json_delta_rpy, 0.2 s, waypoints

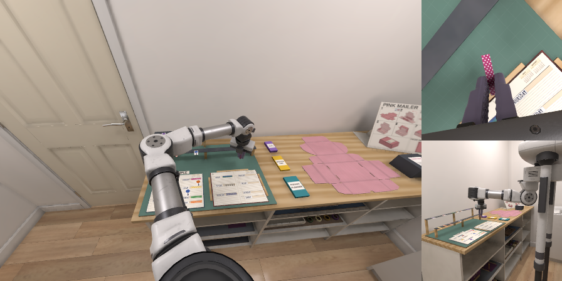R 787 -208 936, 17 -12 -98, -54 -84 1, 10. Base. Camera 255 -6 1479, 78 -5 -63, -7 -100 0

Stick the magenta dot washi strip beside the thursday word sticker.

{"arm": {"position": {"x": -24.4, "y": -13.8, "z": -15.7}, "rotation": {"roll": -0.3, "pitch": 0.0, "yaw": -16.0}, "grip": 0.06}, "base": {"forward": 0.0, "left": 0.1, "turn_left": 0.0}}
